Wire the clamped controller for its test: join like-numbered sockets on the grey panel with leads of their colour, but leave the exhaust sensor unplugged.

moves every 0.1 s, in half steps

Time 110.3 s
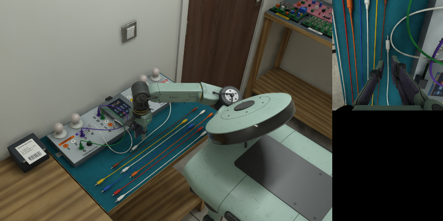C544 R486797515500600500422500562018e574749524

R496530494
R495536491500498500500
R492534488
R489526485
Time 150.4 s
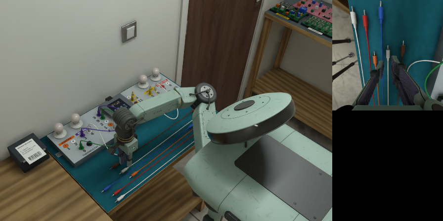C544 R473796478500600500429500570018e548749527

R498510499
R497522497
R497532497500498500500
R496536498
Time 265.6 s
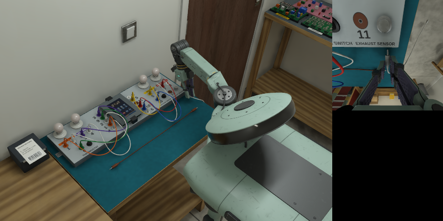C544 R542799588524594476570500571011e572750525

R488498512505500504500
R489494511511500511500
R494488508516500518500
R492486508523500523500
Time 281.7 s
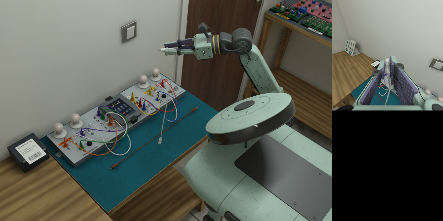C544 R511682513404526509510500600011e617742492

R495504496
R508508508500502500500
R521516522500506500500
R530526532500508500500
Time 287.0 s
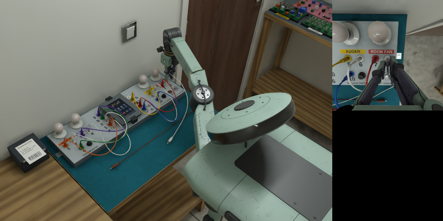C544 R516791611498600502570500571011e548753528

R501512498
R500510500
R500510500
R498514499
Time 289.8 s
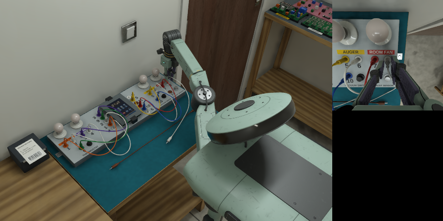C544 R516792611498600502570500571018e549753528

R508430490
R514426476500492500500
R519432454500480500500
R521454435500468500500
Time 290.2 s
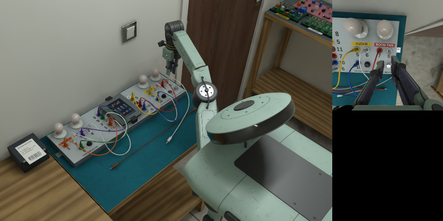C544 R518778606498600502565500576018e554746526

R511484420498454499500
R504504413498444499500
R502510412497442501500e587498478
R504510413496444500500
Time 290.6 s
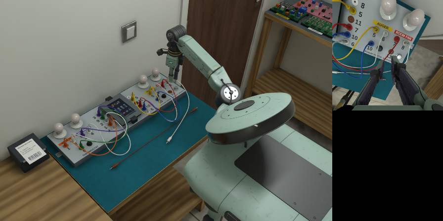C544 R520776590498600502537499593018e576744521

R503510410496444498500
R500510411498442499500
R502510412498442499500
R502510412496442498500
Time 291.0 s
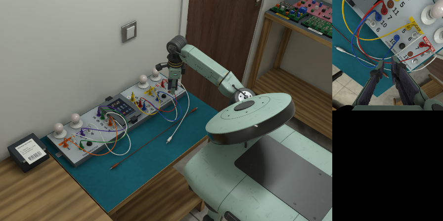C544 R520778569499600501491499600018e589745517

R501510409496442498500e542502478
R501510409498440499500e542490472
R500508411498442499500e536496476
R498508410497442501500
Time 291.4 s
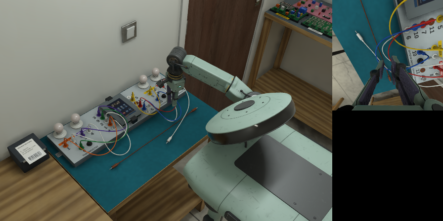C544 R520779550500600501450499587018e598744511

R500510411498442499500
R500516411498442499500e526494478
R499524415498446499500e524492478
R498540426498454499500e522514490
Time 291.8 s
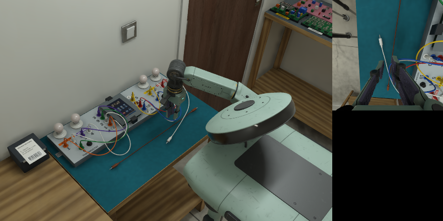C544 R520783532500600501419499559018e604745507

R497560449497466501500e516536502
R499564471497480501500
R501548487
R500528496
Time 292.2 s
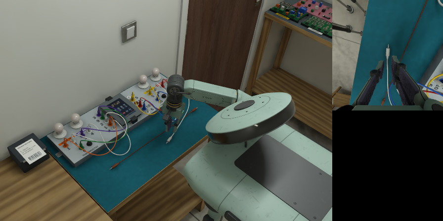C544 R520793524500600500411500545018e607751508

R498512499
R500504500
hold
hold
hold
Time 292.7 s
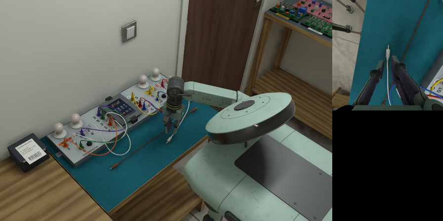C544 R520796524500600500411500545018e607752508

R499512497500502500500
R498524495500506500500
R499532493500508500500
R499534493500506500500
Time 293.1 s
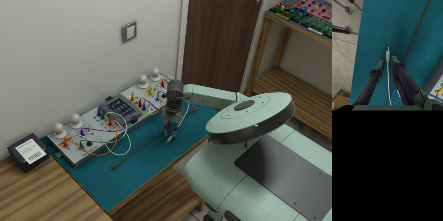C544 R520800523500600500412500548018e608754508

R498530495500504500500
R498520499
R500514500
R500510500500500500492
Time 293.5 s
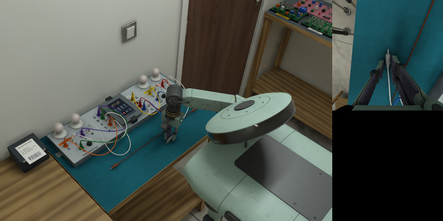C544 R519805523500600500413500550018e608756508

hold
hold
hold
R500498500500502500500
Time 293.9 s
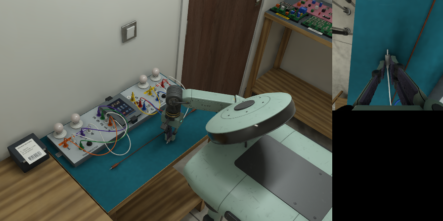C544 R519806523500600500413500550012e608756508

R501484498500504500500
R503464499500508500500
R505440498500512500500
R507422499500518500500
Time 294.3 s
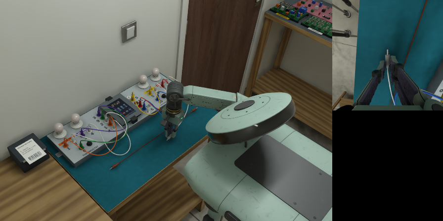C544 R520801522500600500416500554011e608752507

R505414498500524500500
R499412497498530499500
R492414499498538499500
R485416500500548500500e471462503
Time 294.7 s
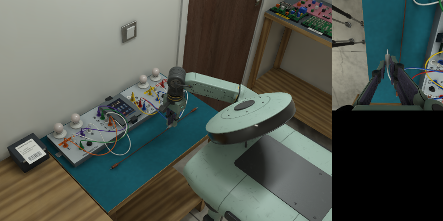C544 R520780522500600500431500572011e606740504

R480424500500554500500e465480516
R478432502500556500500e460490524
R474438500500558500500e458488524
R473450502500556500500e458490524
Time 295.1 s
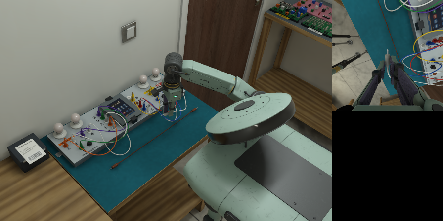C544 R515764522500600500466500594011e598737508

R468468504500556500500e458492522
R464492504500556500500e463488515
R459514505500558500500e467490512
R456526506500556500500e470490509
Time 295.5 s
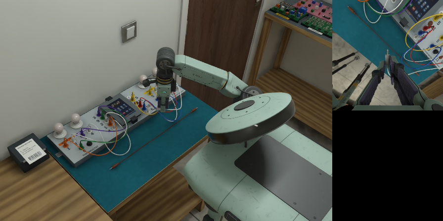C544 R507761523500600500508500600011e590735511

R456532508500556500500e468498515
R454536507499556497500e464504520
R456544508496552490500e453496519
R458554508491550481500
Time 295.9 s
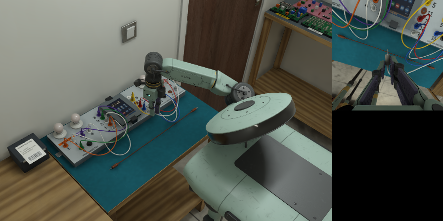C544 R499768524502600498543500590011e581734515

R464564509483542473500
R469572513476534468500
R472564516478522474500
R473556517485514483500
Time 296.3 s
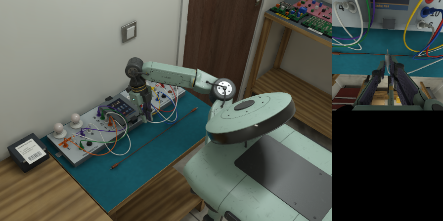C544 R490784527522595479568500573011e565736521

R477546519494506493500
R479538519498502499500
R482528516
R488518512
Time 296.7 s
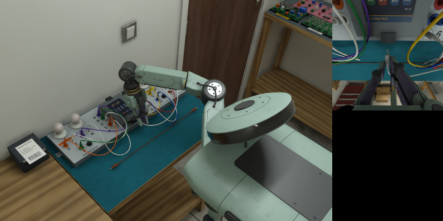C544 R486792531524594475570500571011e558741524

R495508507
hold
hold
hold
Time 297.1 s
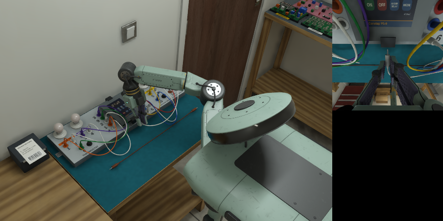C544 R485793532524594476570500571011e558742524

hold
R493500506502500501500
R487498510505500504500
R489494511512500512500
R495488507520500519500
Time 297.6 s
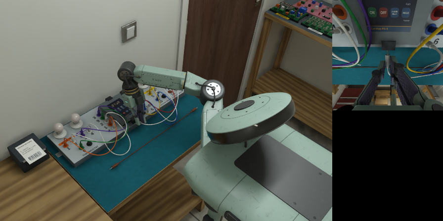C544 R483793533522595478570500571012e558741524

R495486507524500525497
R492488508525500528507
R490490509525500528500e552510494
R490492509526500526500e548528500
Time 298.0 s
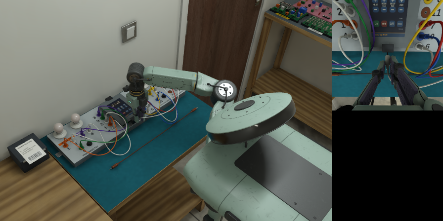C544 R482790535502600498570500571012e570739521

R490494509522500524500e544526499
R492496510519500521500
R492498508515500515500
R496498505511500511490
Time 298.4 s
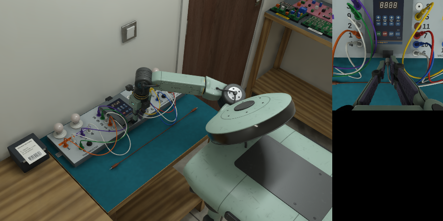C544 R480789536487598513570500571012e577743521

R499486502506500507500
R502468501
R498440504e486494503
R495424513498498499500e472500510
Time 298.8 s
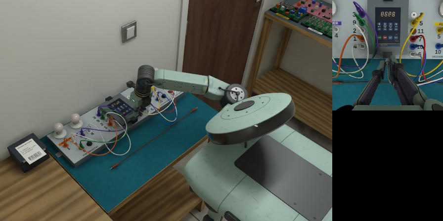C544 R480784537484597516570500571011e578742520

R488440545497494497500e460500512
R479464578498492495500
R472488599498490495500
R471498607498488495500
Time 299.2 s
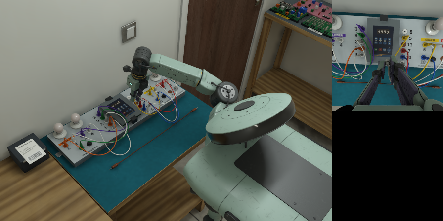C544 R476772552486598512566500575011e567742523

R472504605497488497500
R474508604498488495500
R475522596500490496500e426506506
R478536580502492496500
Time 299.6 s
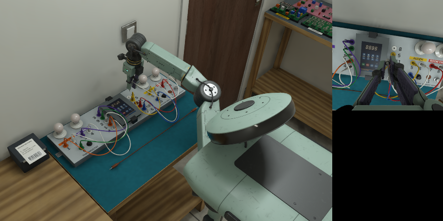C544 R470775573488599507559501581011e551744525

R486552555501494498500
R492562529
R497550512
R499532502
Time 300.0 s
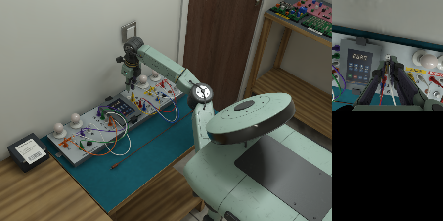C544 R468786581489599507557500582011e547749527

R502516501
R502508501
hold
hold
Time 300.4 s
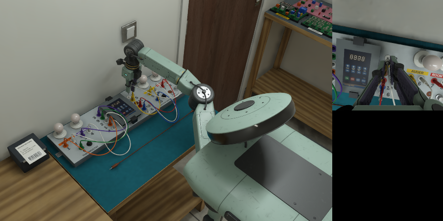C544 R469788581489599507557500582011e547750527

hold
R499508502
R499518502
R500520500
R500516500
